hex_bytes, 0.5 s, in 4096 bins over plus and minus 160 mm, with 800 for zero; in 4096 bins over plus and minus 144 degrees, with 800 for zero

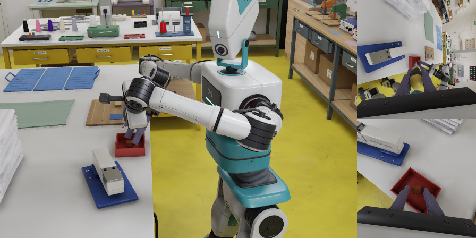R -186 748 1574, -43 86 -27, -53 0 85, 50. L -159 538 1277, -23 59 78, -16 -81 56, 29. Base. Camera 791, -1 39 92, 100 1 0

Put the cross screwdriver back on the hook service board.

9E47B94DB87783C78C9CA7FE800807800800800EC0800800800
